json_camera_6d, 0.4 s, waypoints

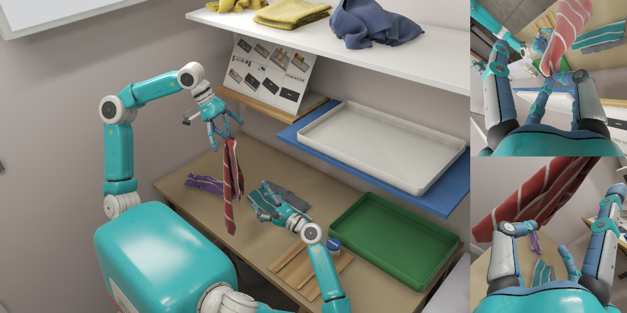R 87 151 1310, -73 -44 52, 68 -48 55, 51, tips 0 -32 123, 93 0 112, 0 32 123, -93 0 111. L -20 -67 1203, 51 80 31, -68 16 72, 0, tips 0 17 122, 75 0 122, 0 5 122, -75 0 122. Base. Camera 1153, -8 -80 -59
{"right": {"position": [0.087, 0.151, 1.310], "rotation": [-0.003, -0.758, -0.652, 0.680, -0.480, 0.554], "gripper": 0.051, "thumb": [0.000, -0.032, 0.123], "index": [0.093, 0.000, 0.112], "middle": [0.000, 0.032, 0.123], "ring": [-0.093, 0.000, 0.111]}, "left": {"position": [-0.020, -0.067, 1.203], "rotation": [-0.524, 0.579, -0.625, -0.680, 0.156, 0.716], "gripper": 0.000, "thumb": [0.000, 0.017, 0.122], "index": [0.075, 0.000, 0.122], "middle": [0.000, 0.005, 0.122], "ring": [-0.075, 0.000, 0.122]}, "base": [0.000, 0.000, 0.000]}

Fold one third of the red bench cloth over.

{"right": {"position": [0.062, 0.126, 1.337], "rotation": [0.013, -0.747, -0.665, 0.642, -0.504, 0.578], "gripper": 0.051, "thumb": [0.000, -0.032, 0.123], "index": [0.096, 0.000, 0.108], "middle": [0.000, 0.033, 0.123], "ring": [-0.096, 0.000, 0.108]}, "left": {"position": [-0.020, -0.068, 1.203], "rotation": [-0.525, 0.578, -0.625, -0.681, 0.156, 0.716], "gripper": 0.000, "thumb": [0.000, 0.003, 0.114], "index": [0.075, 0.000, 0.122], "middle": [0.000, 0.025, 0.107], "ring": [-0.076, 0.000, 0.122]}, "base": [0.000, 0.000, 0.000]}
